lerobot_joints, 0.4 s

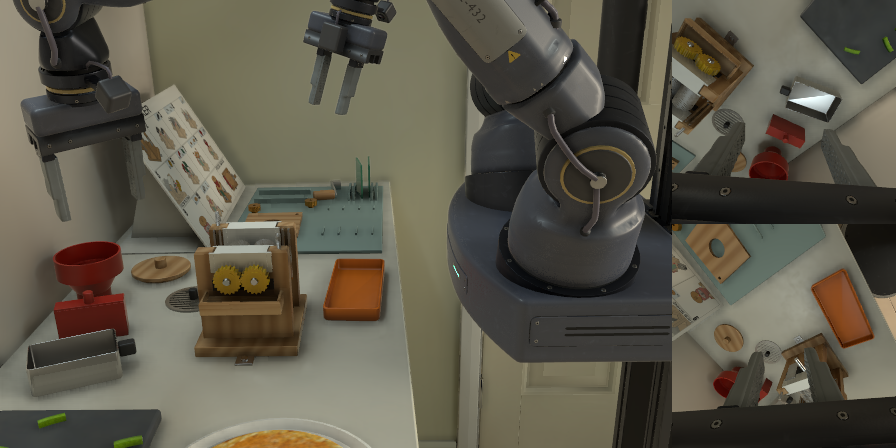R joints -17 0 14 122 -31 57 -15, 351 -129 1122, 29 0 -96, -83 50 -25, 39. L joints -8 41 -9 65 -5 72 -49, 592 189 1077, 4 -17 -98, 79 61 -7, 74. Torso joints 578. Base. Camera 288 909 1304, 5 -94 -34, -100 -4 -4
{"right_j1.pos": -17.5, "right_j2.pos": 0.3, "right_j3.pos": 14.1, "right_j4.pos": 122.4, "right_j5.pos": -30.9, "right_j6.pos": 56.6, "right_j7.pos": -14.6, "right_grip.pos": 35, "left_j1.pos": -8.4, "left_j2.pos": 41.3, "left_j3.pos": -8.8, "left_j4.pos": 65.3, "left_j5.pos": -4.5, "left_j6.pos": 71.6, "left_j7.pos": -48.9, "left_grip.pos": 67, "t1.pos": 578.2, "forward.pos": 0.0, "left.pos": 0.0, "turn_left.pos": 0.0}

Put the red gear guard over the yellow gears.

{"right_j1.pos": -8.4, "right_j2.pos": -4.9, "right_j3.pos": 4.4, "right_j4.pos": 114.7, "right_j5.pos": -23.1, "right_j6.pos": 68.0, "right_j7.pos": -29.4, "right_grip.pos": 35, "left_j1.pos": -7.4, "left_j2.pos": 55.5, "left_j3.pos": -3.5, "left_j4.pos": 53.0, "left_j5.pos": -4.7, "left_j6.pos": 68.5, "left_j7.pos": -60.2, "left_grip.pos": 24, "t1.pos": 578.2, "forward.pos": 0.0, "left.pos": -0.1, "turn_left.pos": 0.0}
